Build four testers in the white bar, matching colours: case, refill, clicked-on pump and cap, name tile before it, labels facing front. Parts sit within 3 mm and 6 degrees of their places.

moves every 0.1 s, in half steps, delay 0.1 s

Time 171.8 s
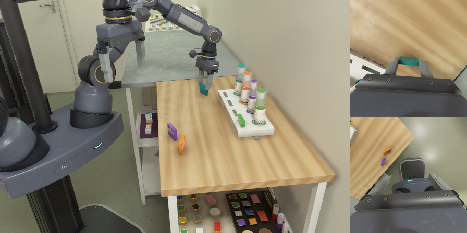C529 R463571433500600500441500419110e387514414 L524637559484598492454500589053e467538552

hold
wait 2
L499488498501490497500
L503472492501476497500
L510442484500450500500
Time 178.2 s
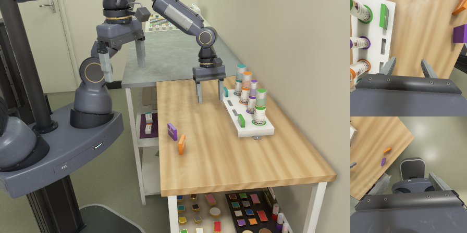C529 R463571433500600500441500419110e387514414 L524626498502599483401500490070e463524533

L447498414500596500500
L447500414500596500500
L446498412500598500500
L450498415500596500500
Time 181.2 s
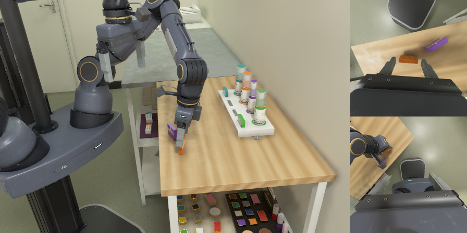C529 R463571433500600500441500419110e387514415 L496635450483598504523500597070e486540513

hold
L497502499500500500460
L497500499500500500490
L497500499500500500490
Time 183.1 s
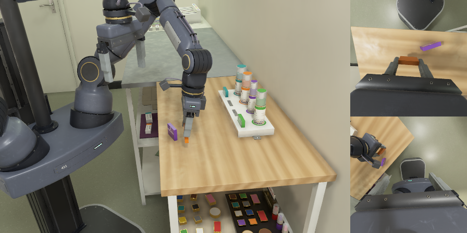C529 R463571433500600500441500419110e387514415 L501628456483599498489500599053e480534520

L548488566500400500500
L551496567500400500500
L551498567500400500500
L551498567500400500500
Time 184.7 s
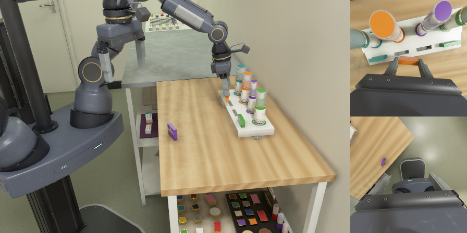C529 R463571433500600500441500419110e387514414 L544624515517598497486500401053e467526528

L507520515500480500500
L499522503
L496514500
hold
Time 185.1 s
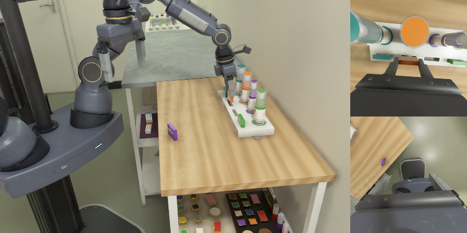C529 R463571433500600500441500419110e387514414 L547628519517598501506500400053e471528527

hold
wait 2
L497500499
L497504497
L497510497
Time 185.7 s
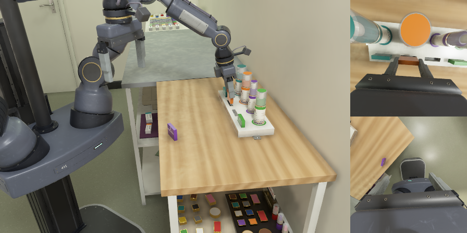C529 R463571433500600500441500419110e387514414 L547629519518598501506500400053e471528527

L497512499
L498512501
L498512501
L497514499
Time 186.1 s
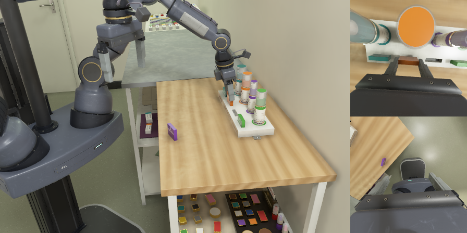C529 R463571433500600500441500419110e387514414 L547632519518598501506500400053e472529527

L497516499
L497514499
L497508499
L497502499
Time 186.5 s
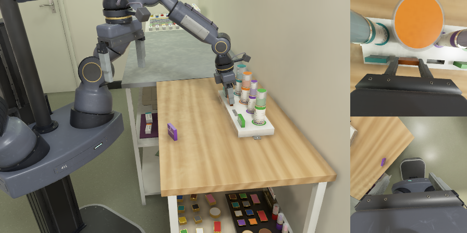C529 R463571433500600500441500419110e387514414 L547636519518598501506500400053e474530527

hold
hold
L497500499500500500514
hold
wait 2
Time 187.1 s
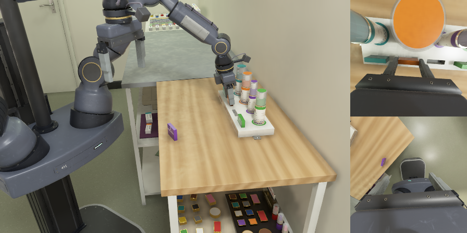C529 R463571433500600500441500419110e387514414 L547636519517598501506500400064e474531526

hold
hold
hold
hold
R491498491 L498482501
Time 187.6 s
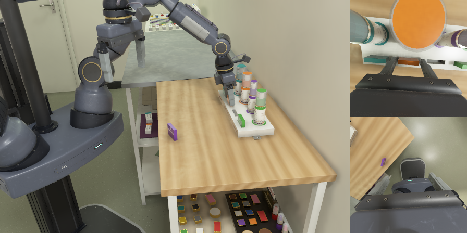C529 R463571433500600500441500419110e387514414 L547636519517598501506500400067e475531526

R484498474 L496466500
R467500443 L494450496
R453500414 L487446491500498500503
R443498390 L465458472500494500500
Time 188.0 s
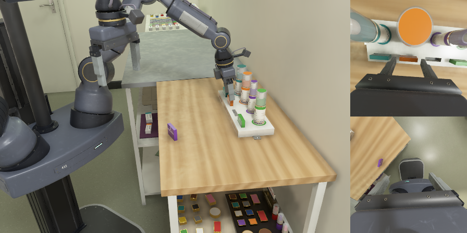C529 R459571425500600500441500419110e383514412 L546629519518598501506500400067e472528527

R437498384 L437482450500488500500
R437498382 L411496427500484500500
R437498382 L394498414500480500500
R437500382 L388498411500480500500
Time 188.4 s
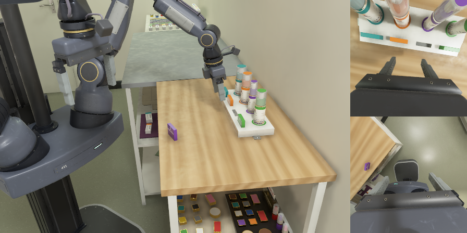C529 R446571401500600500441500419110e369513405 L532625507517598503515500401070e463522525

R435500378 L385500408500480500500
R437500382 L387500407500480500500
R438498381 L387500407498478501500
R438498381 L391498412498478501500
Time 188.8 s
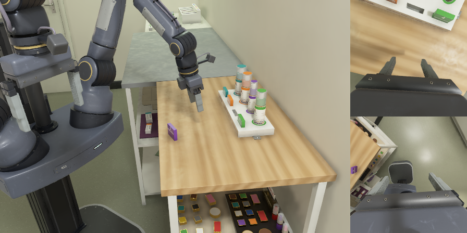C529 R433571375500600501441500419110e360513402 L509625487517598505530500404070e454517522

R437498382 L396500418499480503500
R439500387 L423508439501486502500
R448500403 L453516465500490500500
R464498433 L479522483498494501500e519506484
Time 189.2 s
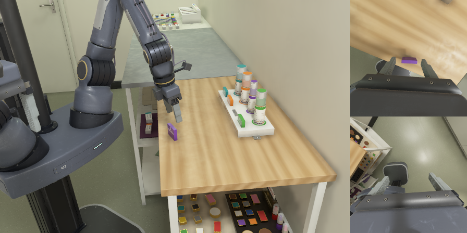C529 R421571350500600501441501419110e359514399 L490626472516598508541500409070e452516518

R480498465 L491522495
R492498488 L499516503
hold
hold
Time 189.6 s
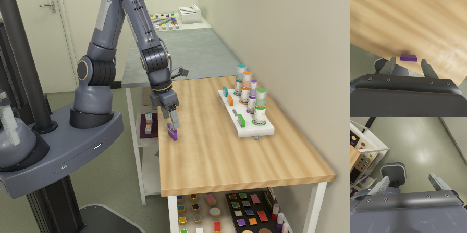C529 R417571343500600500441500419110e360515397 L489630471516598507543500410070e455516515

hold
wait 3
R499498503 L501498502
hold
hold
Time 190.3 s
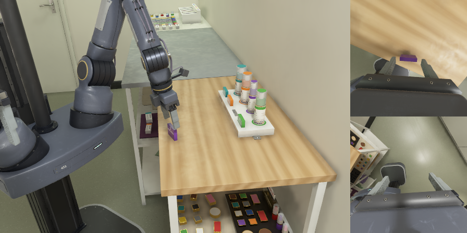C529 R417571343500600500441500419110e360515397 L489630471516598507543500409070e455517515

hold
L501506502
L501514502
R499498503 L501526502500502500500
L499534503500502500460
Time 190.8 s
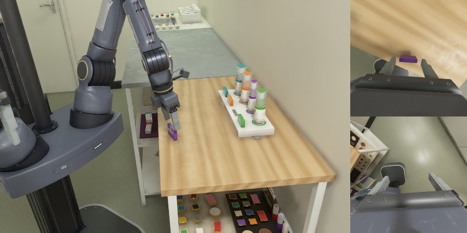C529 R417571343500600500441500419110e360515397 L489632471516598507542500409070e456517515

L499530503500500500460
L498518501500500500460
L498508501500500500460
L498504501500500500490
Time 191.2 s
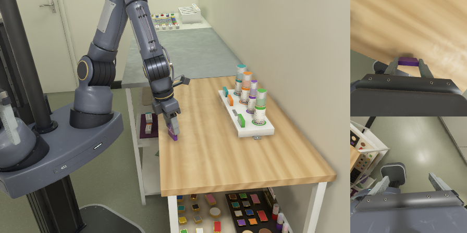C529 R417570343500600500441500419110e360515397 L489637471516598507542500409053e459518511

L499504503500500500490
L499504503500500500490
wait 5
L510490507500502500500
L527474516500504500500
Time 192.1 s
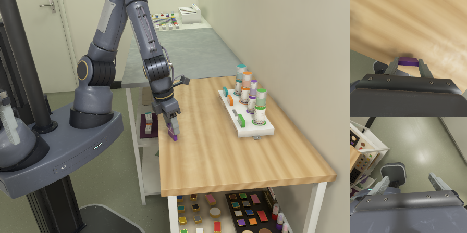C529 R417571343500600500441500419110e360515397 L489637471516598507542500409053e459518511

L565444532500512500500
L598426545500518500500
L618440556500520500500
L627466560499522498500
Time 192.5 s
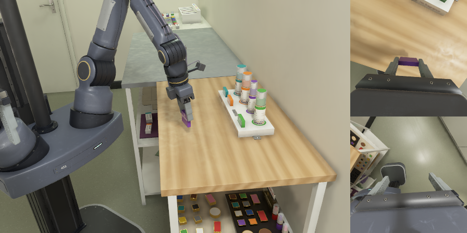C529 R417570343500600500441500419110e360515397 L505626478516599506533500406053e456517518

L630486561501524497500
L629494559501524497500
L627498560502524499500
L614502555500522500500
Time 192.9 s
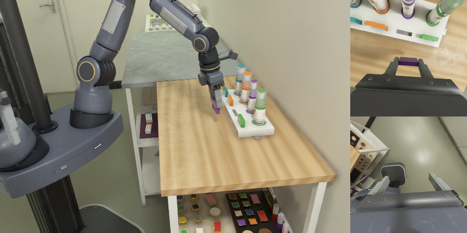C529 R417570343500600500441500419110e360515397 L533623490517599503517500402053e463521520

L587508541499518498500
L551516525501510497500
L522520510501504497500
L505520502
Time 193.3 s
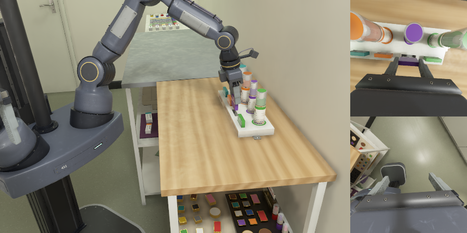C529 R417570344500600500441500419110e360515397 L549626498517598501507500400053e474529521

L497514499
hold
hold
hold
hold
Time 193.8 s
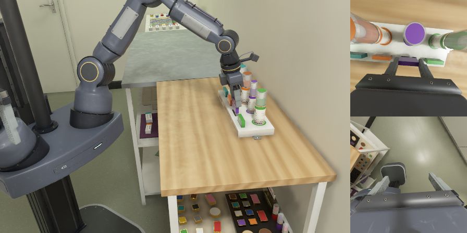C529 R417570343500600500441500419110e360515397 L549628498518598501507500400053e475530520

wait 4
L497502499500502500500
L496506500
L496510502
L498512501
L498514501
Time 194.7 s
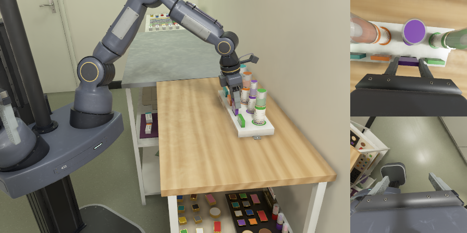C529 R417570343500600500441500419110e360515397 L549630498518598501506500400053e476530520

L498514501
L498516501
L498516501
L498514501
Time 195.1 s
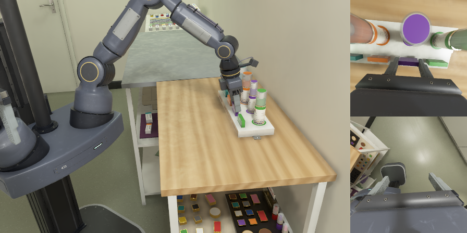C529 R417570343500600500441500419110e360515397 L549634498518598501506500400053e477531520

L498508501
L498502501
hold
hold
L497498499500500500514
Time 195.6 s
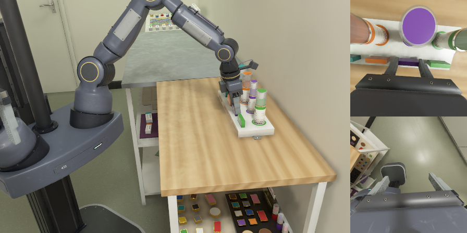C529 R417570343500600500441500419110e360515397 L549635498518598501506500400053e478532519

hold
hold
hold
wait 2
L498494501
